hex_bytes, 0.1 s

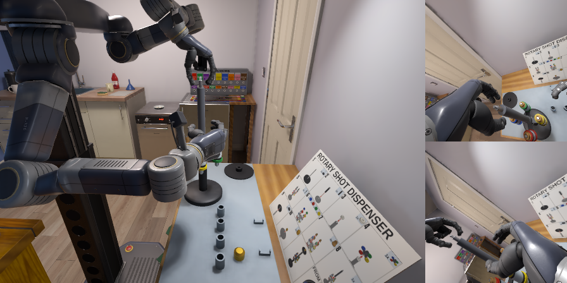R -25 209 559, -25 -2 97, 97 1 25, 44, tips 15 17 124, 24 77 126, 6 76 125, -10 40 66, -21 39 59. L -39 106 703, 0 100 0, -92 0 -39, 40, tips 15 -19 124, 23 -74 126, 6 -74 126, -10 -40 66, -21 -39 60. Base. Camera 565, 0 42 91, 100 0 0

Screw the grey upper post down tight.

8008008008008008008988008008008008008008008008008008008008008008007FF8048177FF7FF76494B800800800800800800800800800800800800800800800800800800
